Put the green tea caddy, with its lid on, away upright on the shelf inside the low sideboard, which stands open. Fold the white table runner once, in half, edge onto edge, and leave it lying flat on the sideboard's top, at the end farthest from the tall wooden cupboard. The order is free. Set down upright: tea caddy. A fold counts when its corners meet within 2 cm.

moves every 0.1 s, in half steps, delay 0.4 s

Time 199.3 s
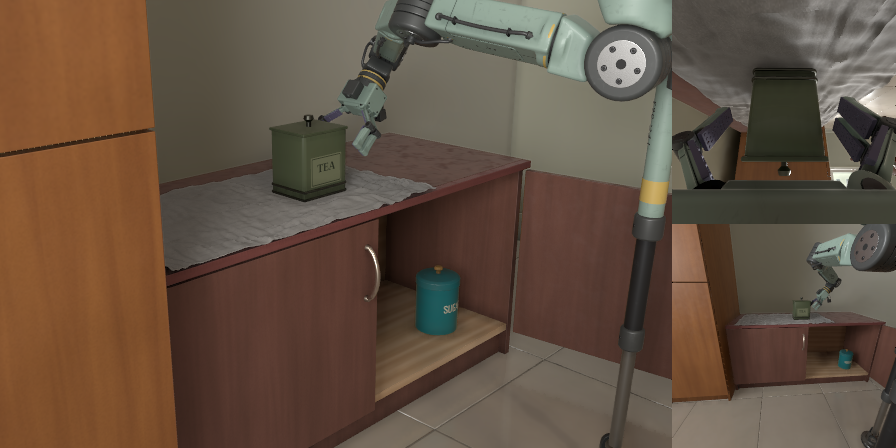C519 R498599658453574452571500429120e535527602

R493504493
R500500500
R500500500500500500460
hold
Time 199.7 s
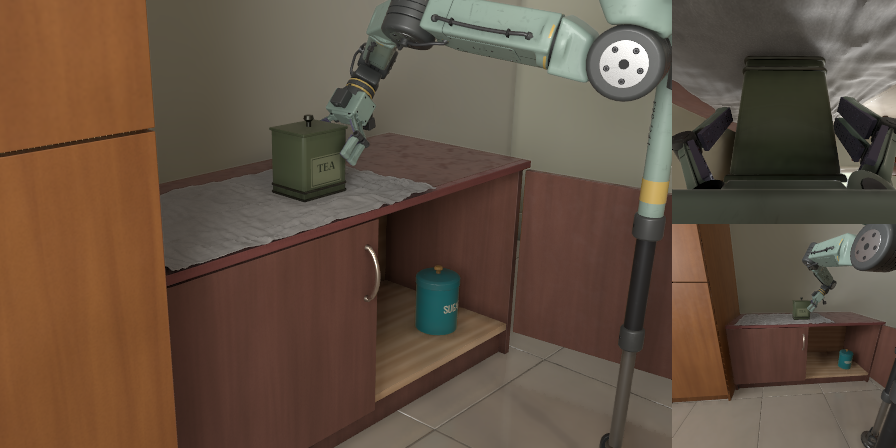C519 R492602652453574452571500429120e532528597

hold
hold
hold
hold
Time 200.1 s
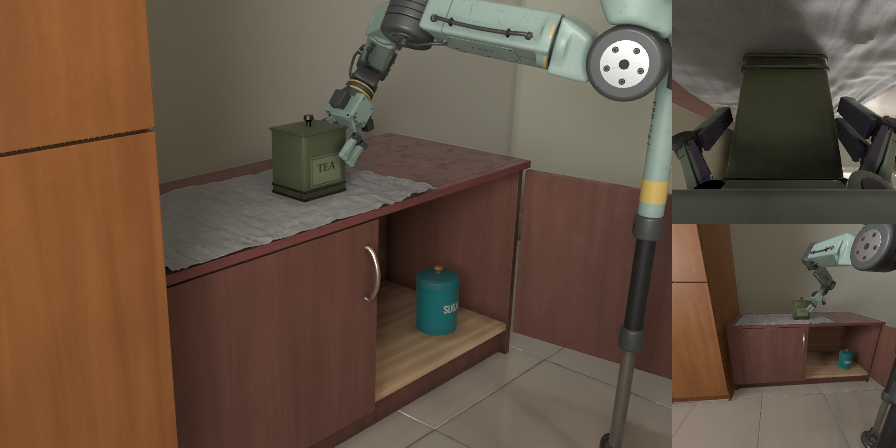C519 R492602652452574453571500429118e531528596

hold
hold
hold
hold
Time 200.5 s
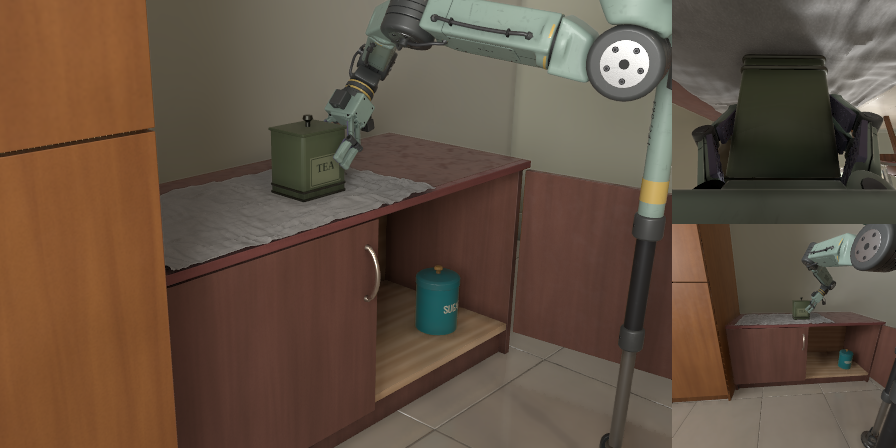C519 R492602652452574453571500429100e531528596

R502474502
R505448505
R505434507
R507440507
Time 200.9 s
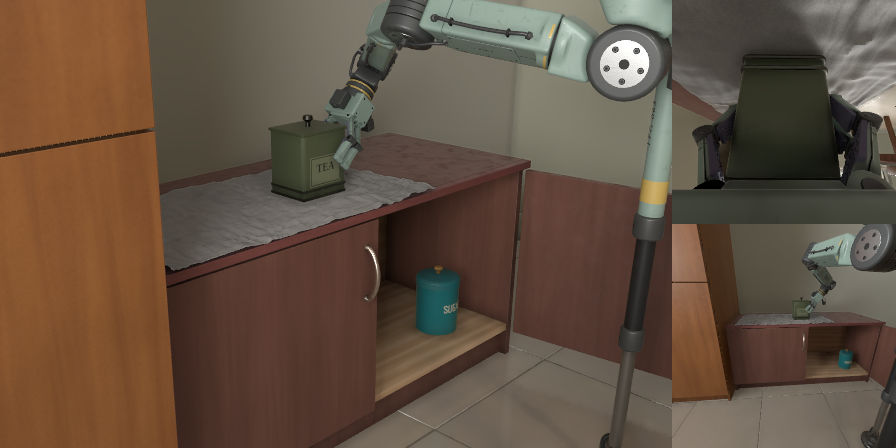C519 R492602652452574453571500429099e531528596

R505460503
R502476502
R500490500
hold
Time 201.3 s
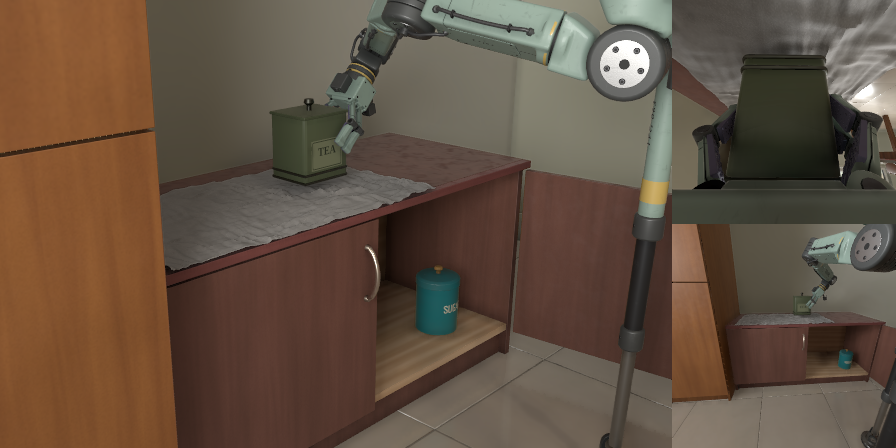C519 R493593653453575453571500429099e532523595

hold
hold
R539498478
R580496454
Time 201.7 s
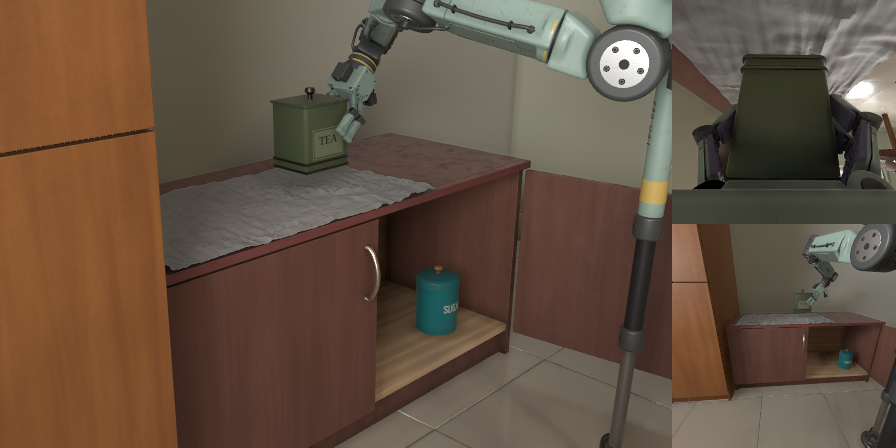C519 R493589653453574453571500429099e532521595

R602492440498502500500
R600494441
R600496441
R598494441
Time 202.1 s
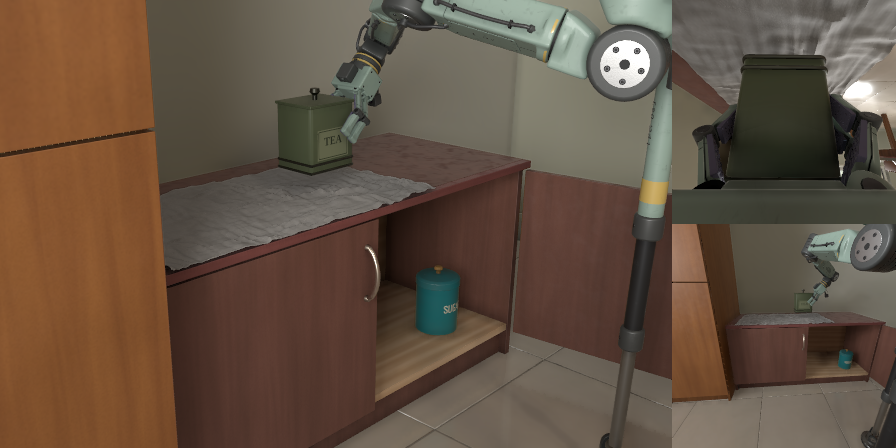C519 R498589651452574453571501429099e532520594

R598494441
R598496441498500500500
R599498443
R599506443498500498500
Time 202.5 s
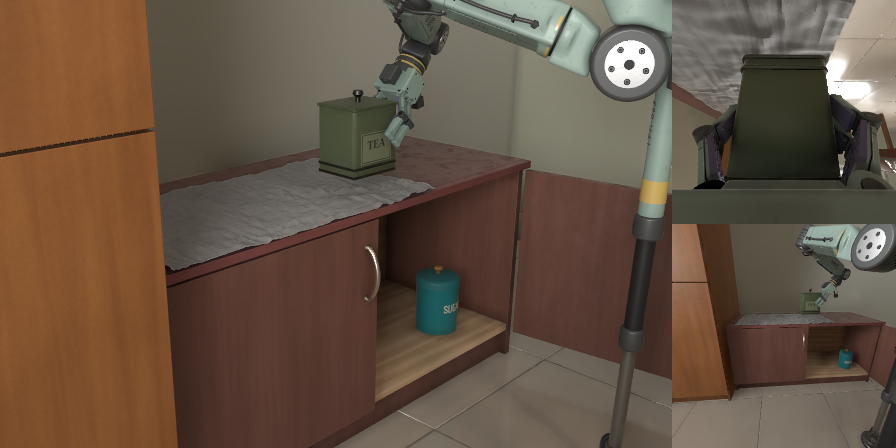C519 R519588638452574453570501428099e529512585

R593528446498500498500
R582552454
R568578466498502500500
R551594476e511532549
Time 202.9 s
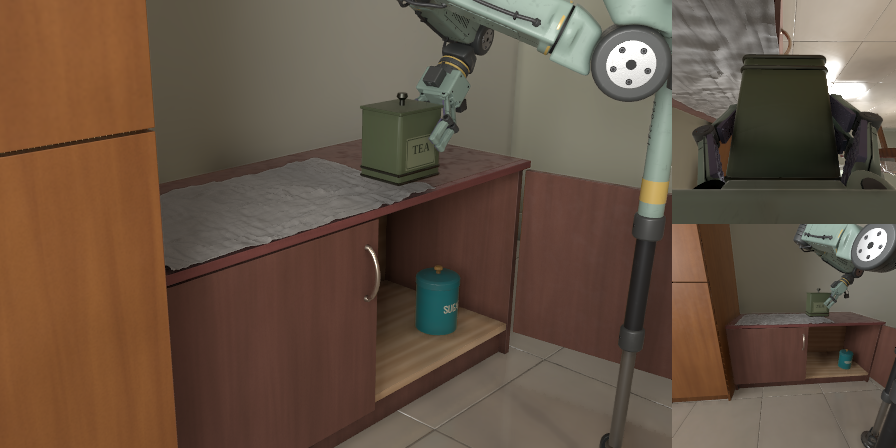C519 R539587627451574454569501428099e529509581

R542602482498502498500e514538551
R536602485500502498500e511556547
R536606485500504498500
R531606489500506500500
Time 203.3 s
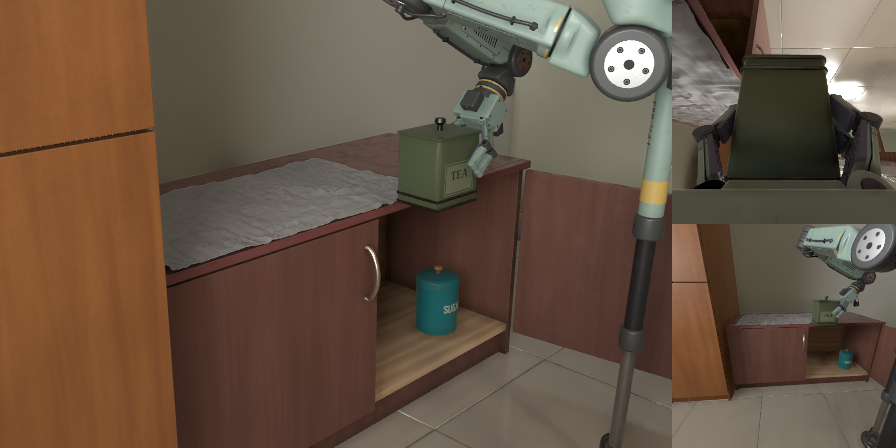C519 R554597619451574454569501427099e529514586

R519604503500512500500
R505608518500518500500
R487600536500526500500
R473592550500532500500
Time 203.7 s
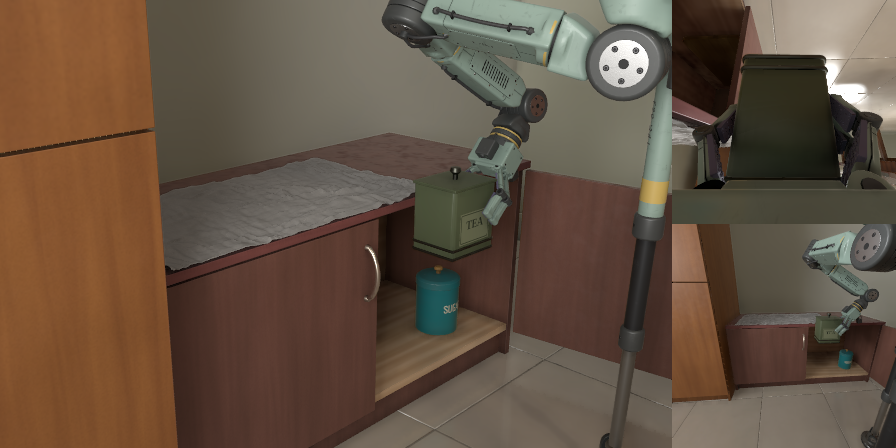C519 R563622615450574455567500426099e532525597

R460588560500536500500e517554518
R457584563502538500500e511552508
R455582565502540500500e508558501
R455580567500540500500e502570488
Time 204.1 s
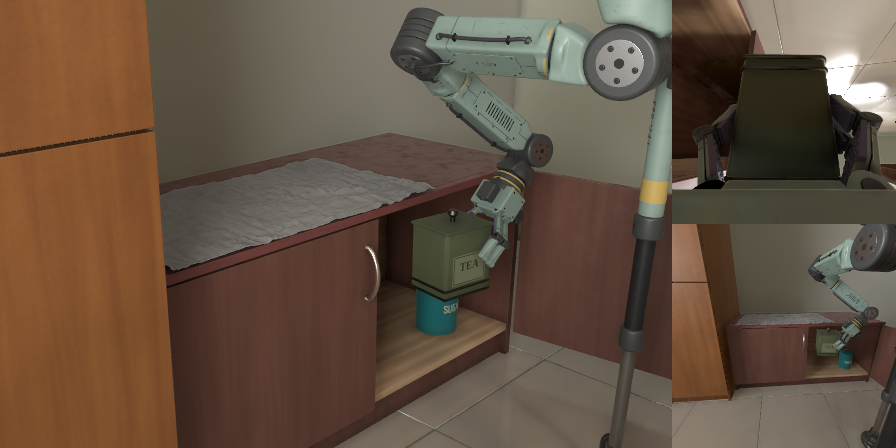C519 R562644620444574462555500417099e537540605

R457580563500538500500e498580476
R457582565502538500500e506566483
R455582565502538502500e516552496
R455580565502538502500e515556490
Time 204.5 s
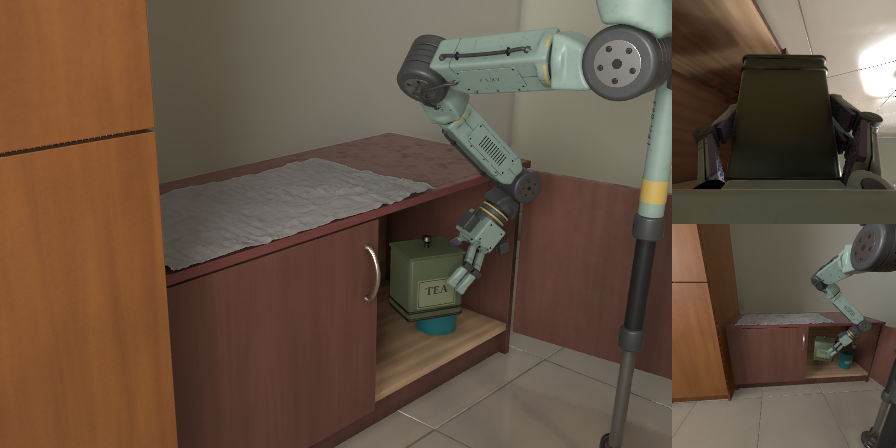C519 R553663632436574479530499405099e540552608

R453580564500538500500e514554488
R450578562500536500500
R450572558502534500500
R452564547502528500500
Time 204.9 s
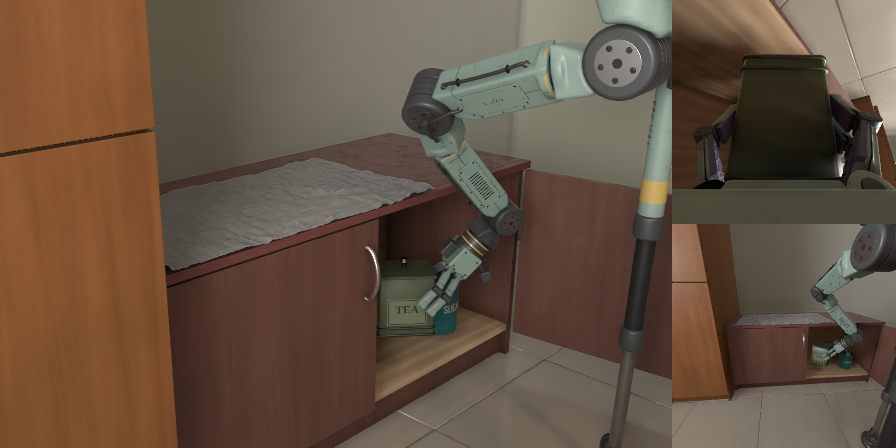C519 R544681646433574497504499400099e542566605

R464552532502518502500
R478542517e519542489
R489528508e512536484
R492516503e504524483
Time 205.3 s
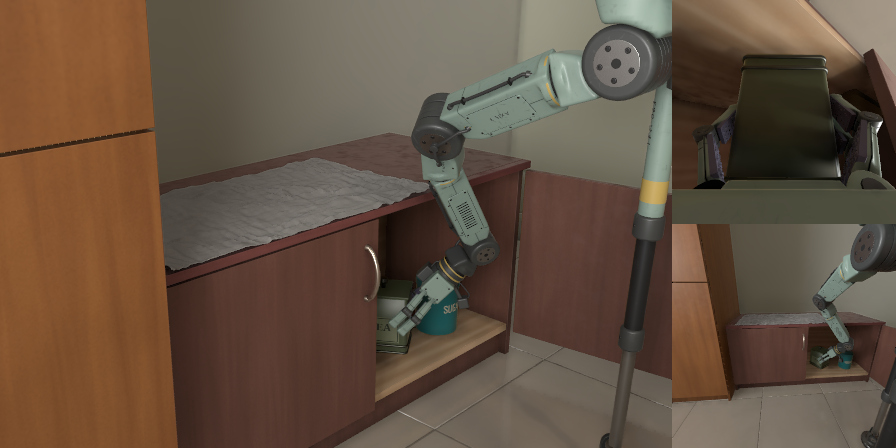C519 R534697658435574514478499402099e546577604

hold
R498498500500500500500
hold
hold
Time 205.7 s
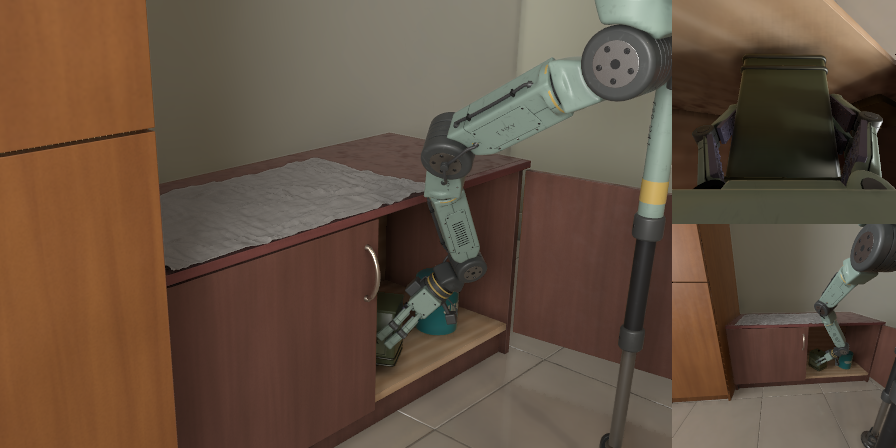C519 R530706661435574518473499404099e550586603

R500506502
R500516500502500502500
R500520500
R502518500
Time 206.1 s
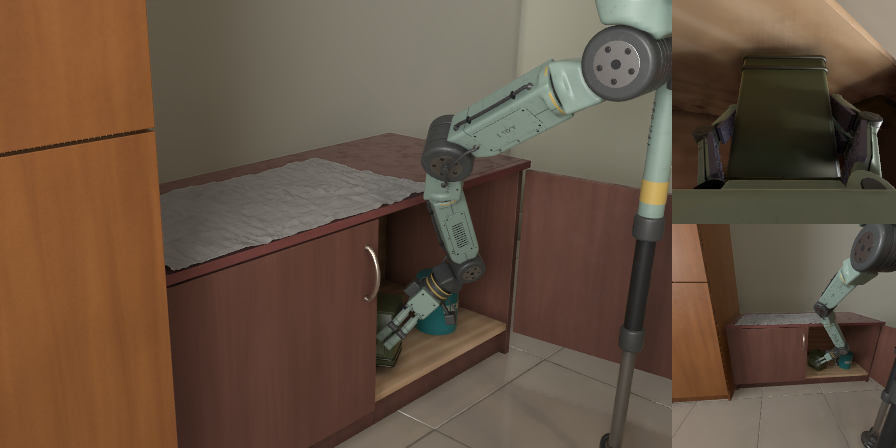C519 R530706661436574518473499404099e550587602

R500510500
hold
hold
hold
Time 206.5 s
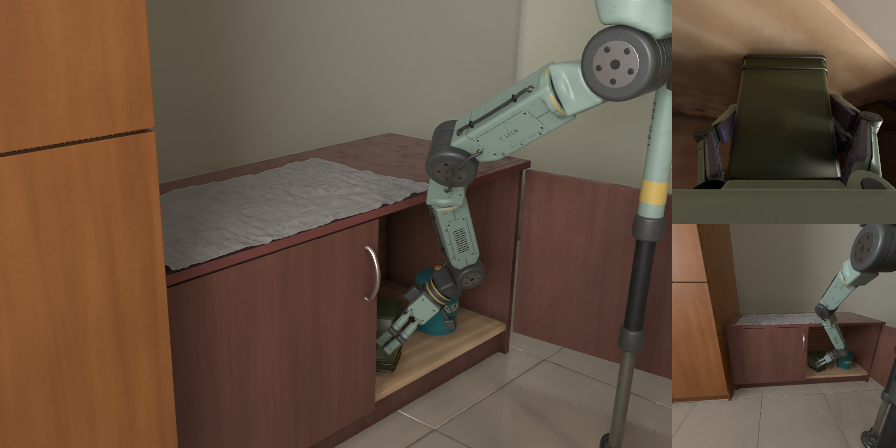C519 R529710661435574518473500404099e552589602

R500502500498500500520
hold
hold
hold
hold
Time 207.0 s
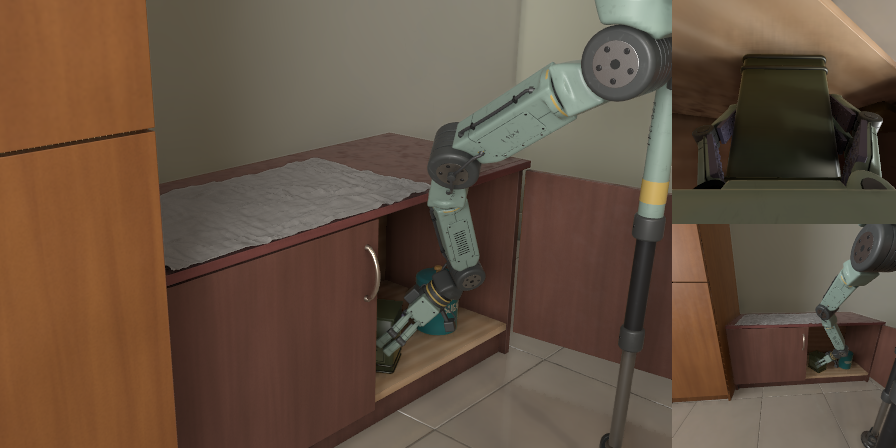C519 R529710661435574518473500404099e553590602

hold
hold
hold
R533488491
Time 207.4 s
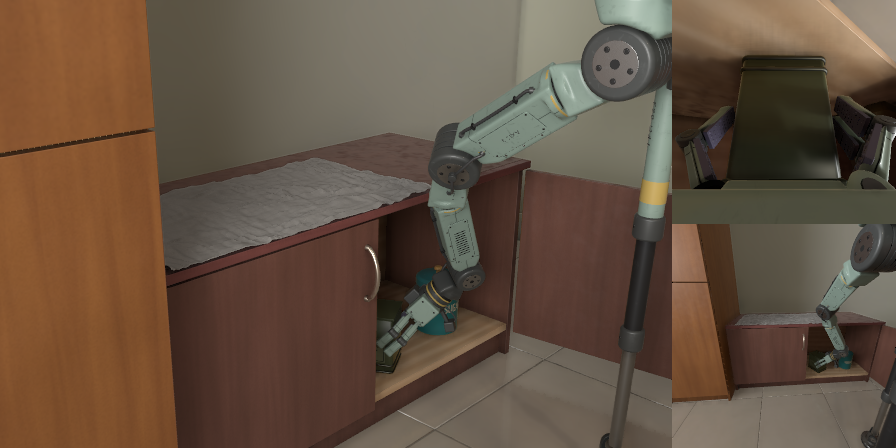C519 R529711661435574518473500404118e554590602

R564474479
R571458463502494498500
R553448450501486496500
R533438435499476492500
R515432421499466490500
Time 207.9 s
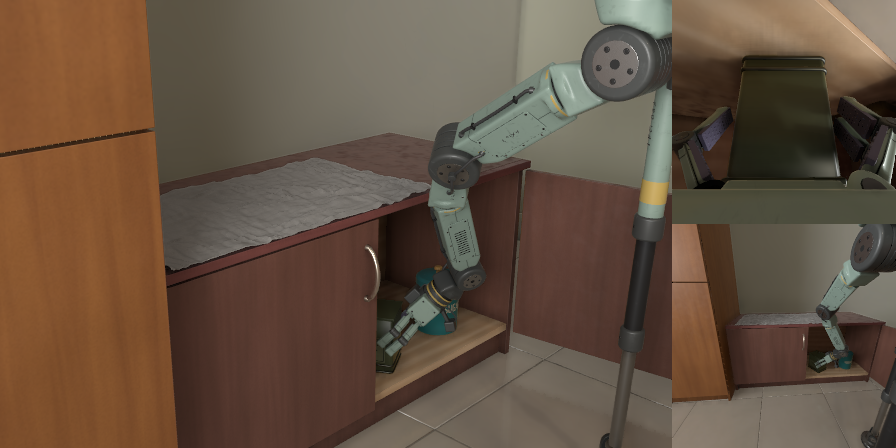C519 R531710660435574518473500404119e553590602

R501426413500462488500
R499428411498462488500
R499426413498462488500
R499424413499462490460
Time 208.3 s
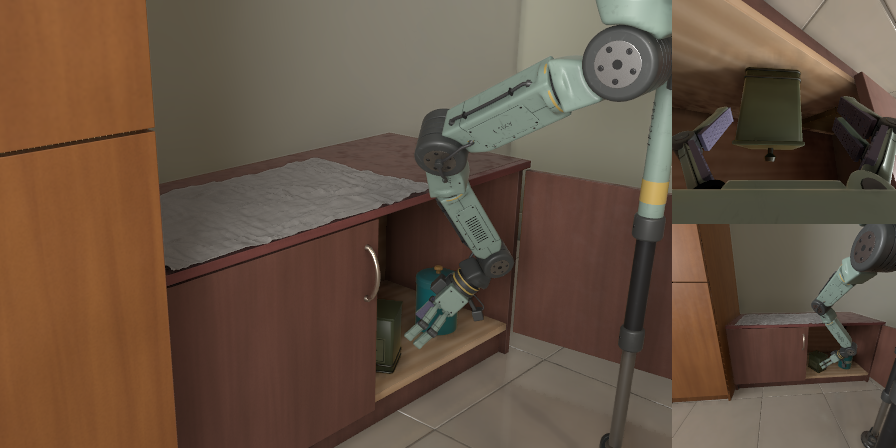C519 R544700650436576513481501402119e545582600

R495422414501462490500e450458424
R492422416501462492500e453460416
R488418417501462492500e457454413
R486418421501462492500
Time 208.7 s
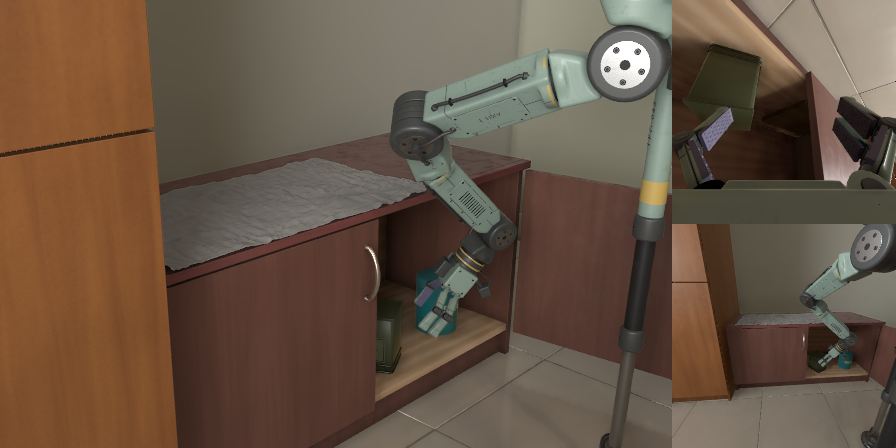C519 R544684633442582497508501400119e532573588

R482418422503462493500
R483418424503462493500
R481414424503460493500
R481414424503460493500
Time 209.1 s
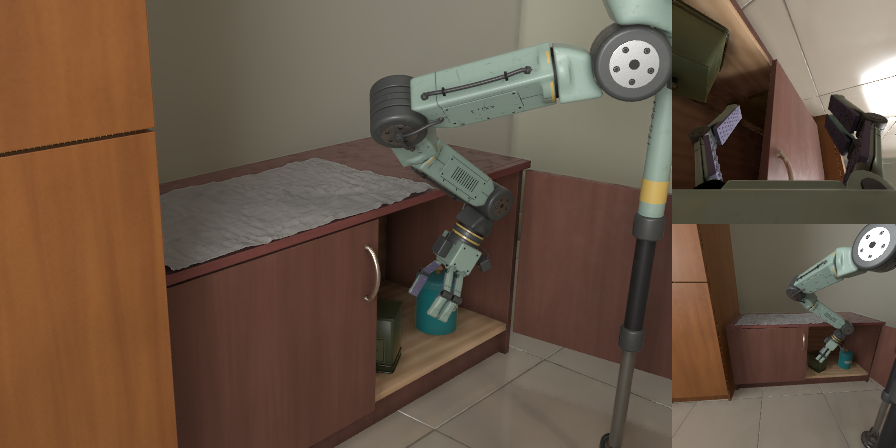C519 R543668615451586484533501406099e523563572

R479418424503462495500
R475420425503462495460
R465426430503460495460
R452434434505460495460e526454385
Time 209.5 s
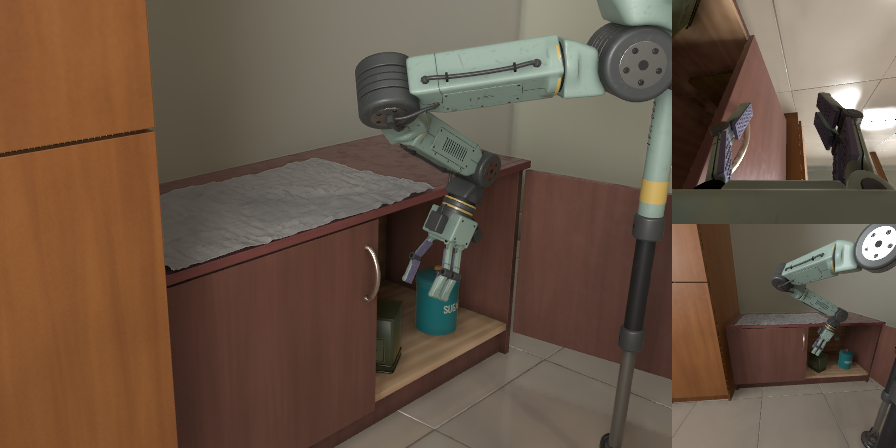C519 R540651600461589475557502418079e517552552

R439446442508462497461
R428456448510462499500
R415462456510462501500
R407470459510462501500
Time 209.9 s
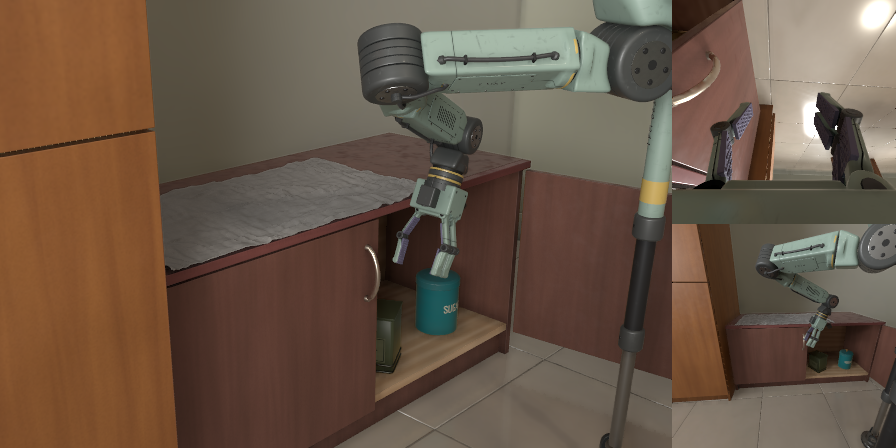C519 R536636587471591470575502433079e518539530

R405472461510462501500
R403474462512462502500
R406474463512464502500
R406474463512464502500
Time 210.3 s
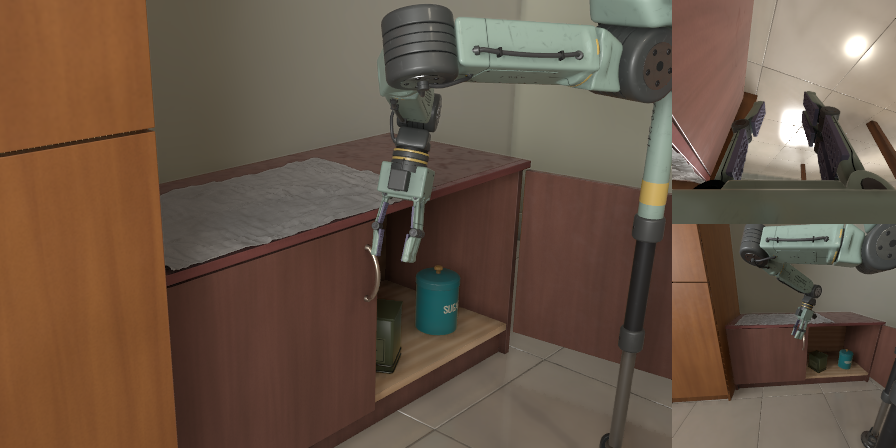C519 R521624574482594469591504460043e525532510

R406474463510464503500
R406474463510464503500
R404474464512464502500
R406474463512464502500
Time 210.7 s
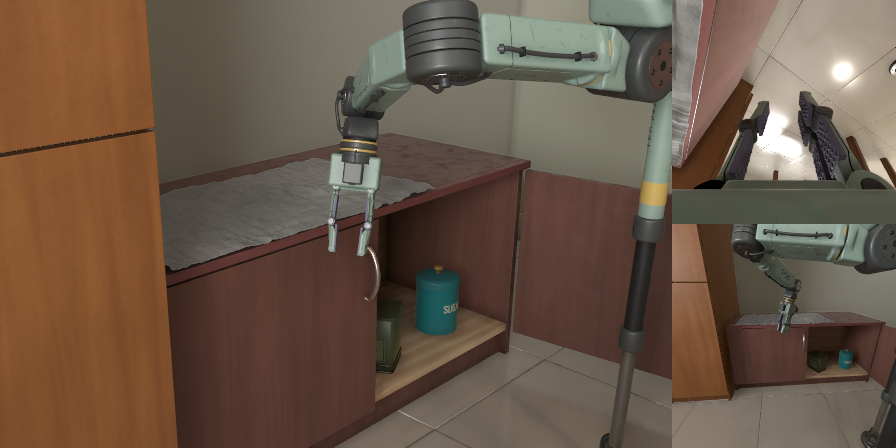C519 R501619566490596474599506486037e531530501

R406474465512464502500
R404474466512464502500
R406474463510464503500
R406474465510464503500
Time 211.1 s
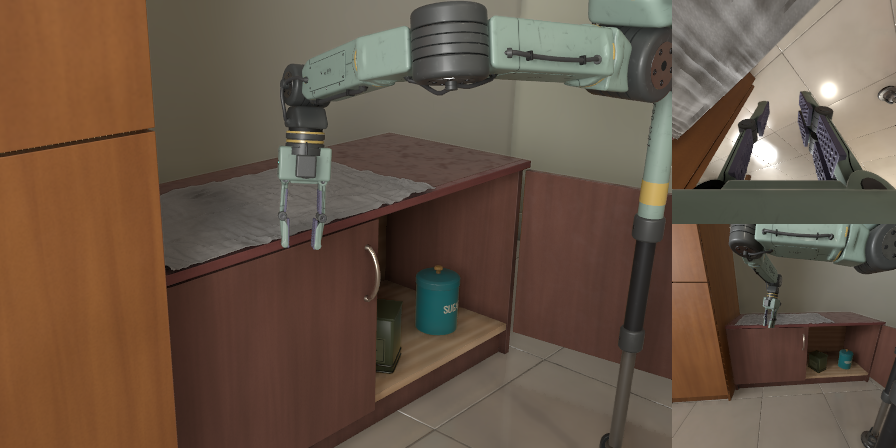C519 R481613558496598480599507513037e532530498

R406474465510464503500
R404474466512464502500
R410476467510466503500
R417478470508468503500
